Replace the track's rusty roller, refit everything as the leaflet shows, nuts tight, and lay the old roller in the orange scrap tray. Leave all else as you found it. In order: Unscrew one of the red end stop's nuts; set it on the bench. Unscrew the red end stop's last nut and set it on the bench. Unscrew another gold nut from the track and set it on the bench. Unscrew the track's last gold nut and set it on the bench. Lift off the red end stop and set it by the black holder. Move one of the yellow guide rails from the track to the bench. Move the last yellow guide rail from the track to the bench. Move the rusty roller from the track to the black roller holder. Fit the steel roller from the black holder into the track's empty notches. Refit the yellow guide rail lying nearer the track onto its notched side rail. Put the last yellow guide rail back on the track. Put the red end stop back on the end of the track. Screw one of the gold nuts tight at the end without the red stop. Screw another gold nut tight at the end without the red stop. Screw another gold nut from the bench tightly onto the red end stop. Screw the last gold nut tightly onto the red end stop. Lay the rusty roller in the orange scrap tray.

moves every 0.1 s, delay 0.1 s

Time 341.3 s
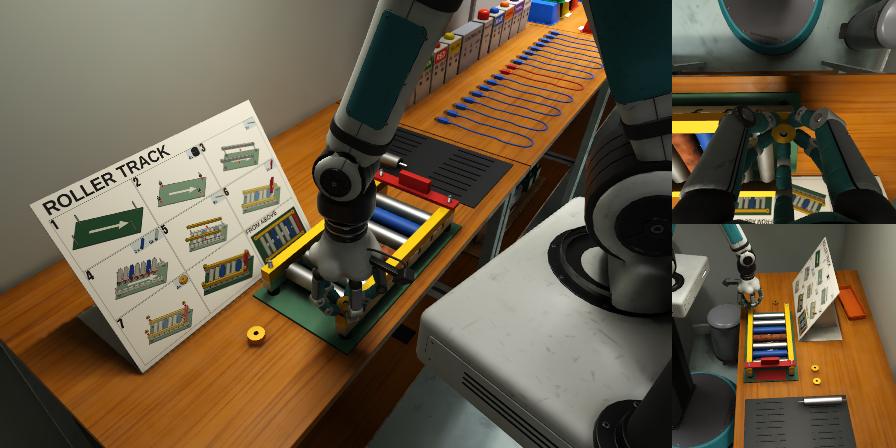C539 R503648383499600500403499475024t500479646i519494647m510515646r488516646l481495646e544493366

R503498499500446499500
R503498499500446500500
R503499500500446500500
R503498500500446500500
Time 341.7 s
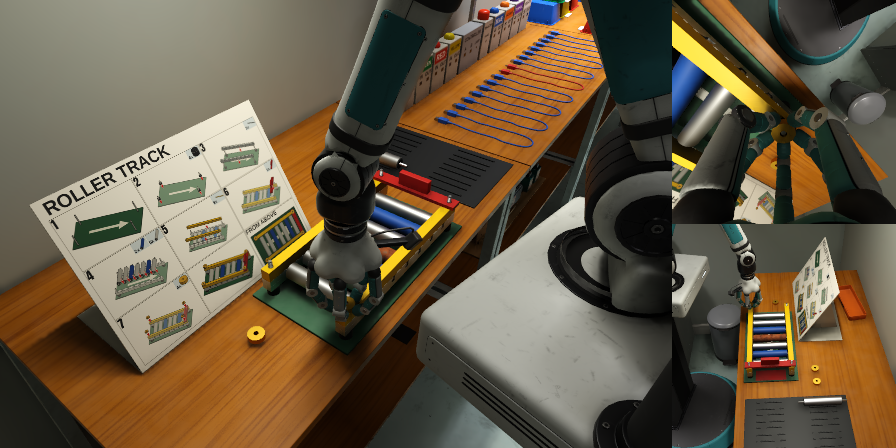C539 R503648383500600500442500418024t500479646i519494647m510515646r488516646l481494646e544493366

R503498500500446500500
R503499500500446500500
R502498500500446500500t500509495i485505492m494487492r510489492l514503493
R502498500500446500500t500505498i493502497m497493497r505495497l507501497
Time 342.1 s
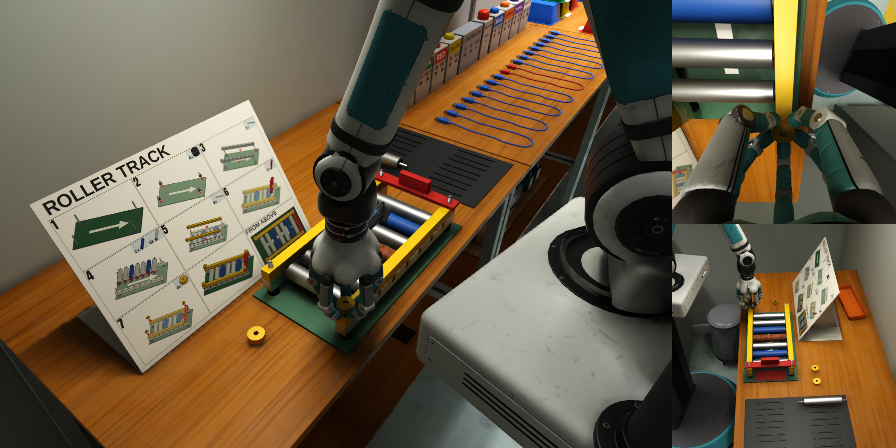C539 R503648383500600500519500402023t500479646i519494647m510515646r488516646l481494646e544493366

R502498500500446500500t500501500i499500500m500501500r500500501l500501500
R502498500500456500500t500499500i501500500r500501500l499500500
R502499500500477500500m501501500r500501500
Rt500500499i500500499r500501499l499500499
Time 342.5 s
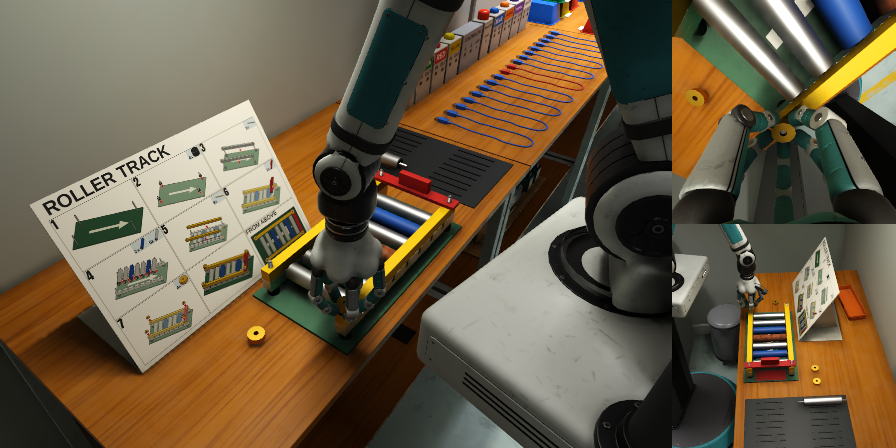C539 R503647383500600500577500436027t500477647i521494647m511517646r487517647l480493647e544493366

Rt500499499i501499499m501501499r499501499l499500499
R501499500500500500500t500497499i503498499m502502499r498503499l497500499
Ri503499500m502502500r498502500
R501499500500510500500m502502500r498502500
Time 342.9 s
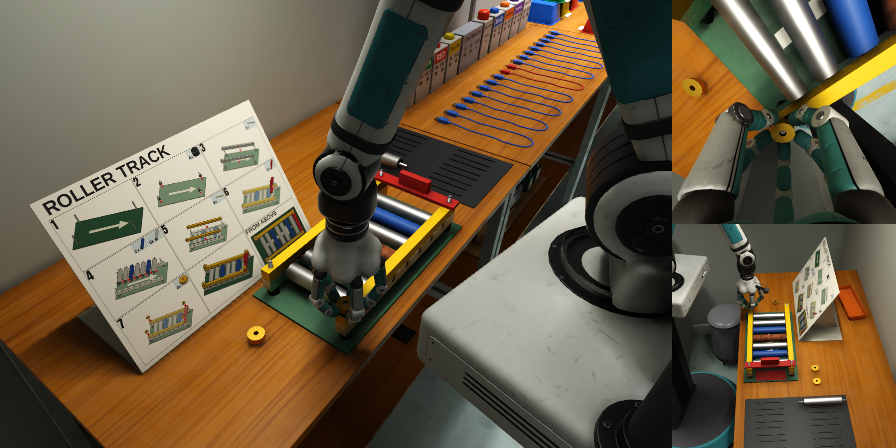C539 R503647383500600500578500437032t500474646i523492646m512518646r486519646l477493646e544493366

R501499500500531500500t500500501m502503501r499502501l498499501
R501499500500547500500m502502501
R501499500500553500500
R501499500500554500500m501501500
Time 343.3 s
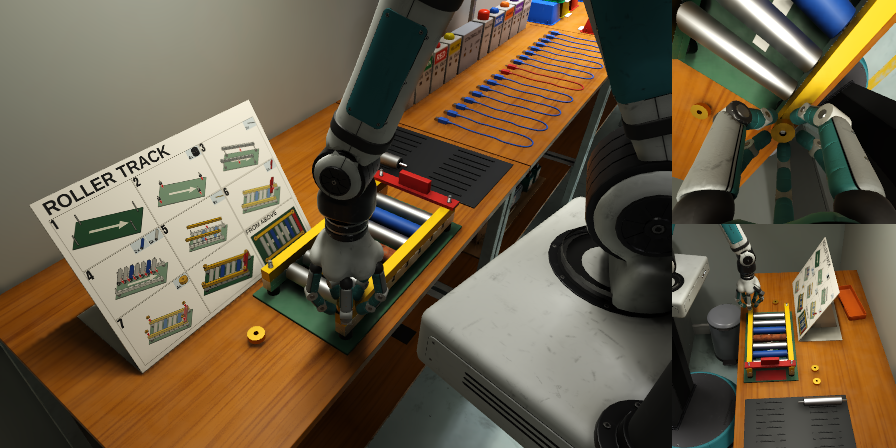C539 R503647383500600500539499408035t500474647i524493647m514520646r485520647l476493646e544493366

R501500500501554500500
R502500500501554500500
R502499500500554500500
R501499500500555500500
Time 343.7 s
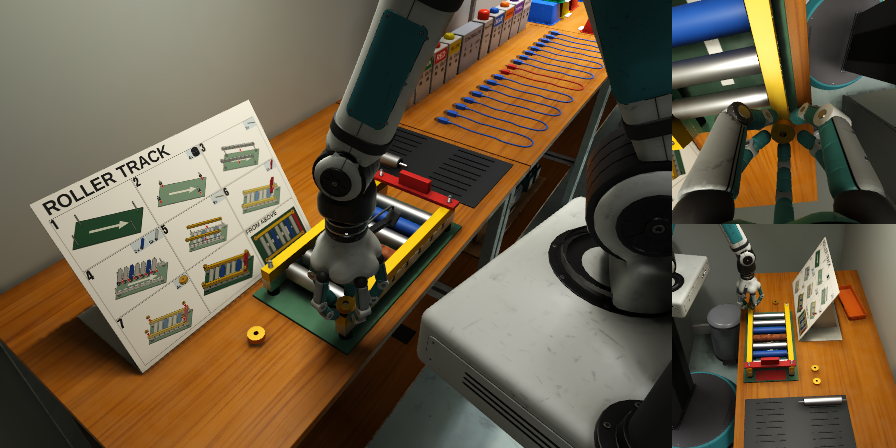C539 R503647383500600500461500408035t500474647i524493647m515521646r485521647l476492647e544493366

R501499500500554500500
R501499500500554500500
R501499500500554500500
R501499500500554500500
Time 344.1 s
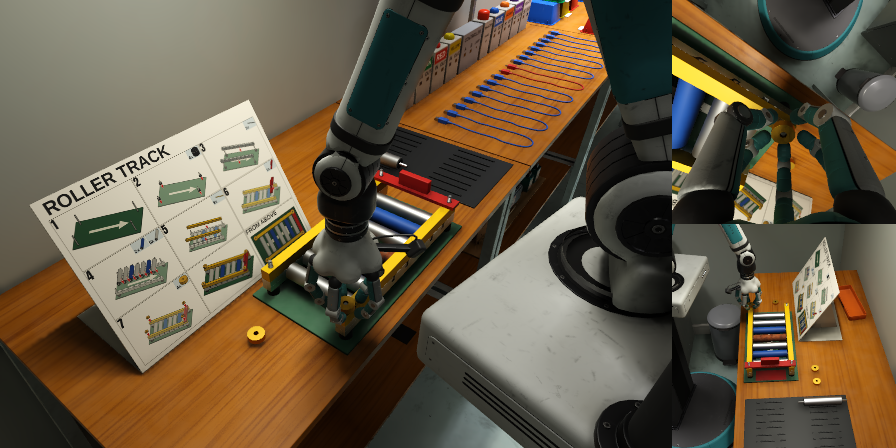C539 R503647383500600500407500464035t500474647i524493647m515521646r485521647l476492647e544493366

R501500500500554500500
R501500500500554501500
R501499500500554501500
R502499500500554500500
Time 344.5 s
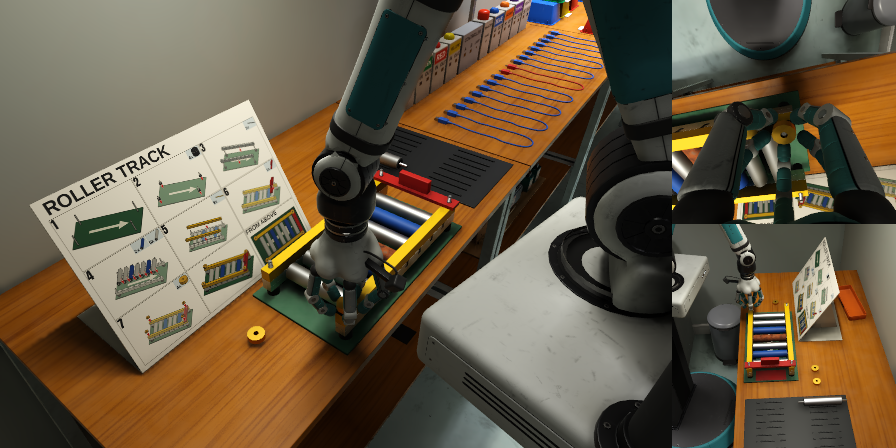C539 R503647383500600500409500542035t500474647i524493647m515521646r485521647l476492647e544493366

R502499500500554500500
R501499500500554500500
R501499500500554500500
R501499500500554500500
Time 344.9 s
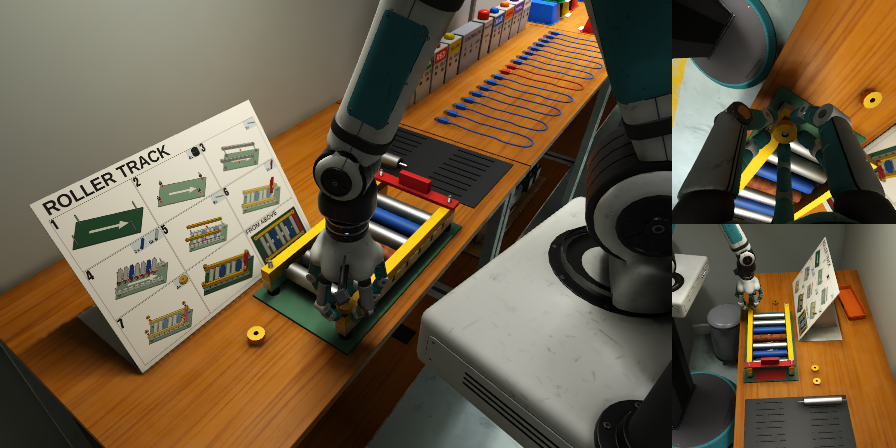C539 R503647383500600500467500594035t500474647i524493647m515521646r485521647l476492647e544493366

R501499500500554500500
R501499500500554500500
R502500500500554500500
R502500500500554500500
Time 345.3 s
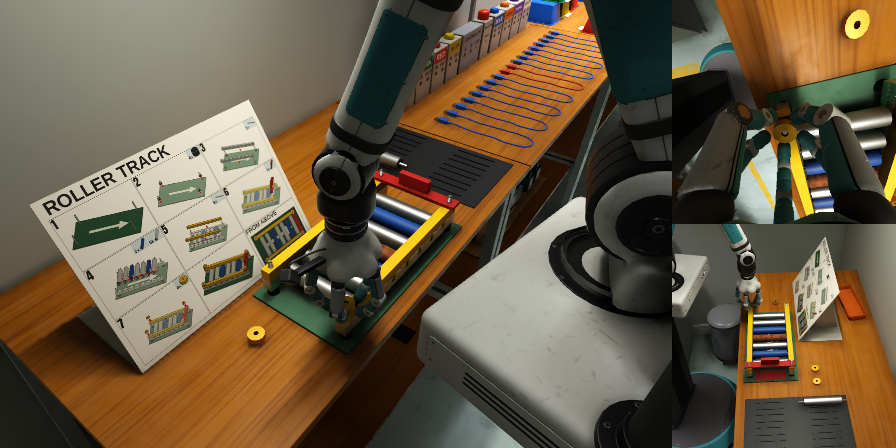C539 R503647383500600500545500589035t500474647i524493647m515521646r485521647l476492647e544493366

R501499500500554500500
R501499500501554500500t500502500i498500500m500499500r501498500l502500500
R501499500501554500500t500505500i495501500m498496500r503496500l505501500
R502499500500552500500t500505500
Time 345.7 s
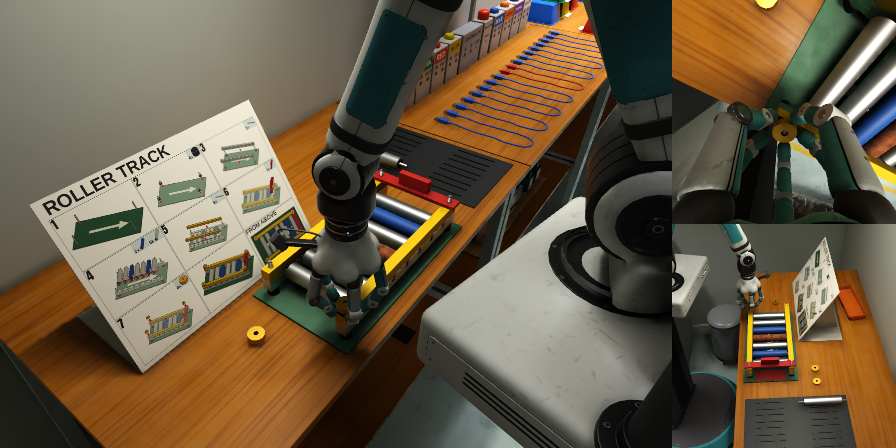C539 R503647383501600500595499530034t500475647i523493647m515521646r485520647l476492647e544493366

R501499500500536501500t500505500i495502500m497497500r503496500l505502500
R502499500500515500500t500500499i500501500m497496500r503495500l505502500
R502500500500503500500i500501499r501499499l503501499
R502500500m497496500r500500499l500500499
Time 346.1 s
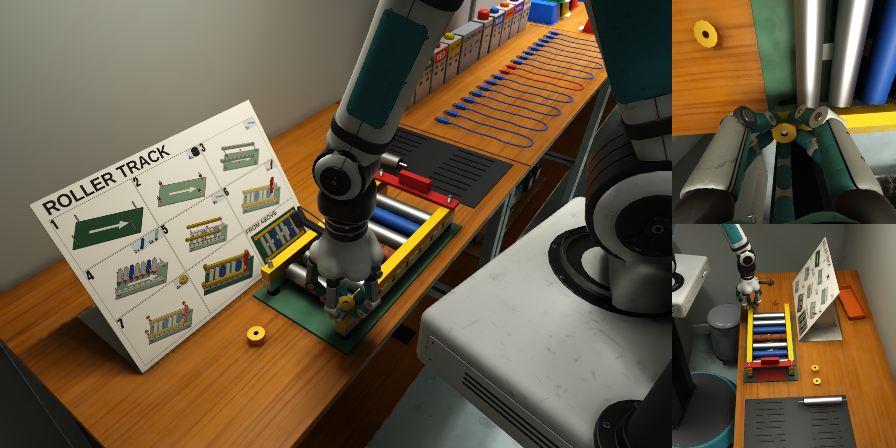C539 R503647383500600500599500488026t500478647i521492648m512517647r488516648l480494647e544493366

R501499500500498500500t500505498i493503497m498497498r504495497l506502497
R501499500500482500500t500509496i487505494m494492494r507490494l512504494
R501499500500461500500t500510497i486505494m493491494r508489494l513504494
R501499500500449500500
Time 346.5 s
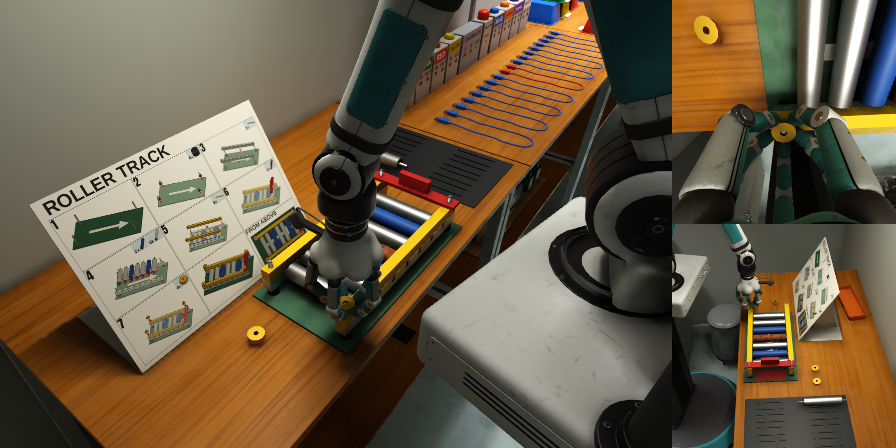C539 R503647383500600500600500506024t500479646i520493647m511516646r488515646l481494646e544493366

R501499500500446501500t500509496i486504493m493490493r509489493l513504493
R502499499500446501500t500510495i484504492m492488492r510487492l515505492
R502499499500446500500t500511495i483504491r511486491l516505492
R502499499500446500500m491487492
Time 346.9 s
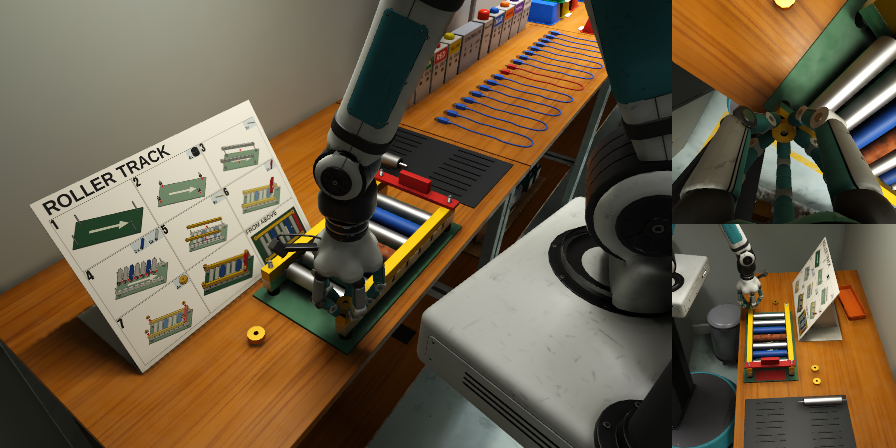C539 R503647383500600500566500575023t500480646i520494647m512516646r489515646l482495646e544493366

R502499500500446500500l515504492
R502499500500446500500m491488492r510487491
R501499499500445500500
R501499499500445500500
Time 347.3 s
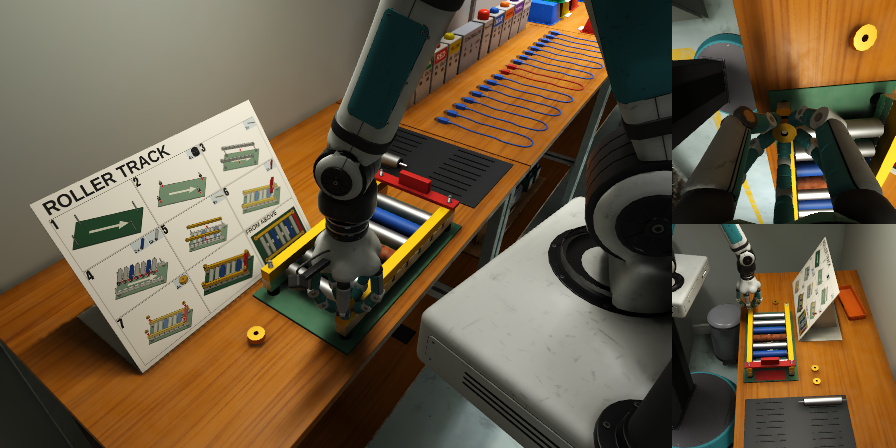C539 R503647383500600500492500600023t500481646i520494647m512516646r489516647l482495647e544493366

R502499499500446500500
R502499499500446500500
R502499499500446500500
R502499499500446500500
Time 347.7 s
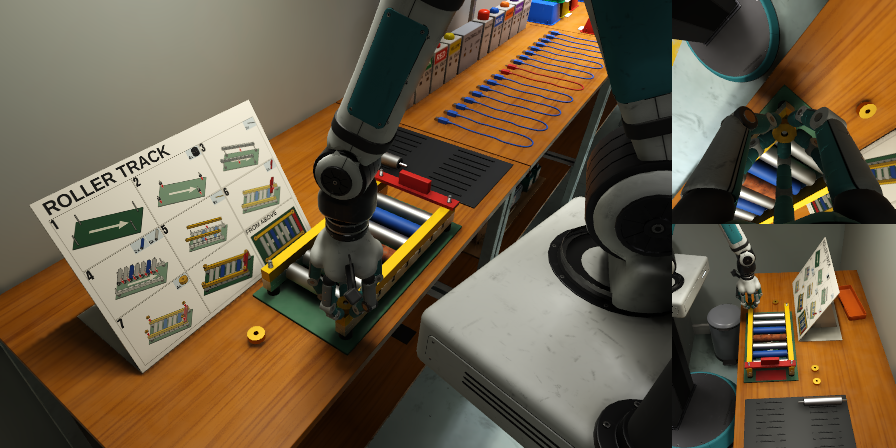C539 R503647383500600500422500563023t500481646i520494647m511516646r489516647l482496647e544493366

R502499499500446500500
R502499499500446500500
R502499499500446499500i483505491r512487491l516503492
R502499499500446499500
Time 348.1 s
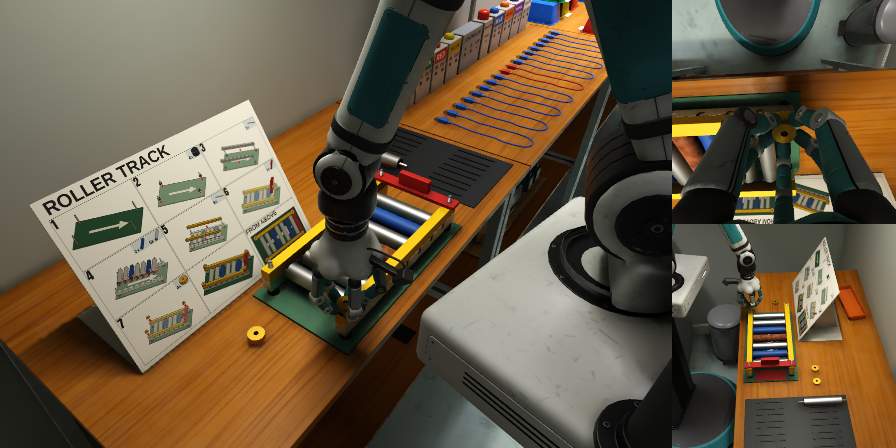C539 R503647383500600500401500489023t500481646i520494647m511516646r489516647l482496647e544493366

R502499499500446500500
R503499499500446500500
R503499499500446500500
R503499499499446500500
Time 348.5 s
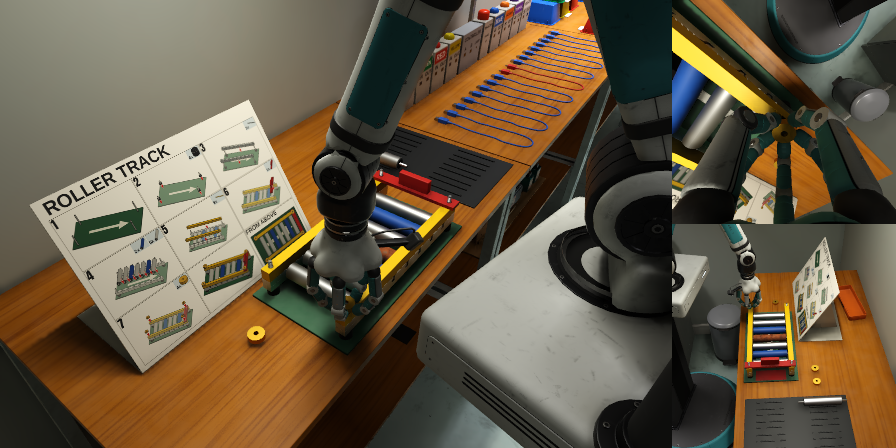C539 R503647383500600500439500421023t500481647i520494647m511516646r489516647l482495647e544493366

R503499499499446500500
R503499499500446500500
R503499499500446500500
R503499499500446500500t500506497i491503495m496493496r507493495l509502495
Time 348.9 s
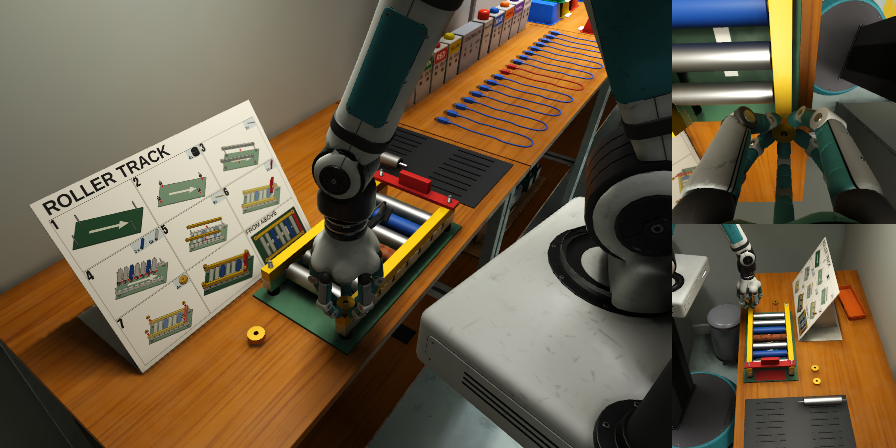C539 R503647383500600500514500401023t500480647i520494647m511516646r489516647l482495647e544492366

R503499500500446500500t500501500i499500500m500499500r501499500l501500500
R503499500500452500500t500499500i501500500m500501500r500501500l499500500
R502499500500472500500m500501500r500501500
Rt500500499i501500499m501501499r500501499l500500499
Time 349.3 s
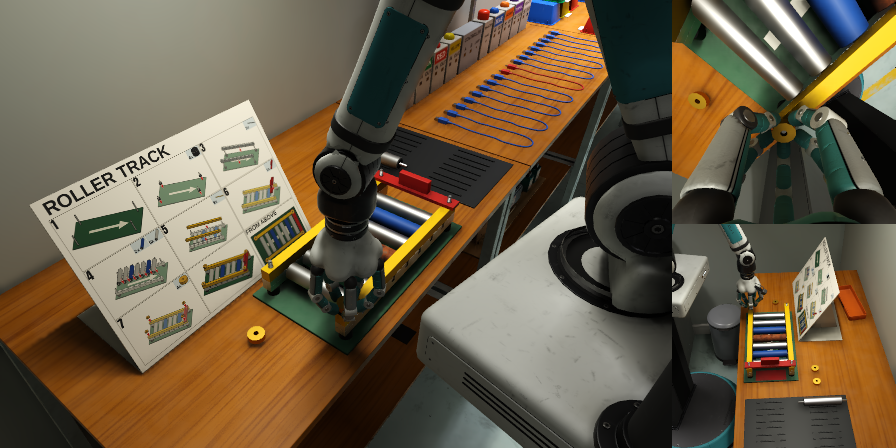C539 R503647383500600500576500435026t500479647i521493647m512517647r487516647l480494648e544492366

R502500500500499500500t500499499r500501499l499500499
Rt500496500i504498500m503503500r498504500l496499500
Rt500495500r497505500l494498500
Ri503499500m502503501r498504500l495498500
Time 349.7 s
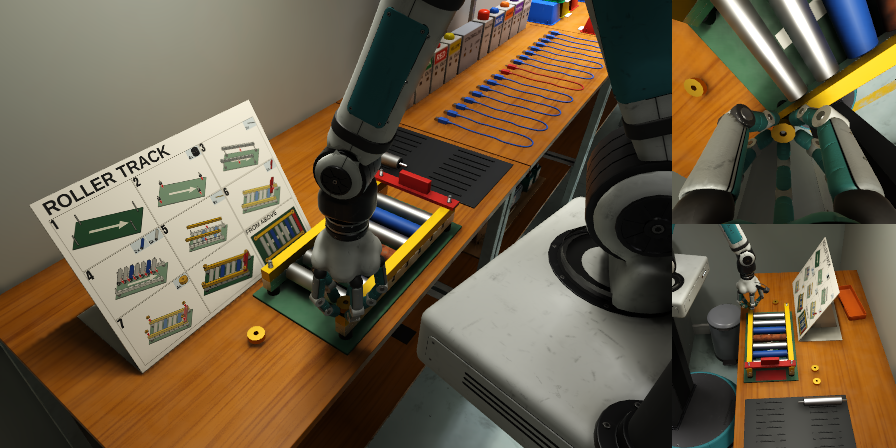C539 R503647383500600500578500437031t500476647i523493647m513519646r486519647l478494647e544492366

R501499500500516500500t500499500r499502500l498499500
R501499500500538500500m501501500
R501499500500550500500l501500500
R501499500500553500500
